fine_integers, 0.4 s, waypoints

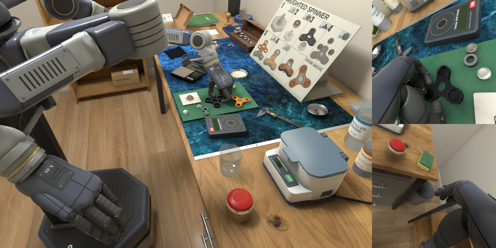R 266 -471 187, 0 0 -100, 94 -34 0, 96, tips 15 -12 123, 21 106 124, 4 106 125, -13 107 122, -28 104 102. L 598 82 4, 0 0 -100, -59 81 0, 18, tips 17 -24 106, 17 -70 107, 6 -43 74, -10 -40 66, -21 -40 59. Base. Camera 429 -732 594, 3 76 -65, 100 -9 -5
26638,-47064,18677,-25707,-17991,4,9600,1495,-1205,12306,2111,10567,12423,395,10634,12532,-1254,10669,12162,-2815,10436,10223,59792,8219,370,9763,-29809,10,1770,1675,-2372,10637,1698,-6954,10721,623,-4330,7386,-957,-3992,6568,-2124,-3959,5930,0,0,0

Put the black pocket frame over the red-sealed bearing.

26673,-47048,18656,-25611,-18122,14,9600,1492,-1200,12307,2113,10562,12425,393,10631,12533,-1256,10666,12164,-2816,10434,10224,59795,8259,322,9846,-29783,-9,818,1753,-2964,10647,1784,-6112,10775,624,-4328,7333,-986,-3959,6516,-2139,-3982,5877,11,-8,0
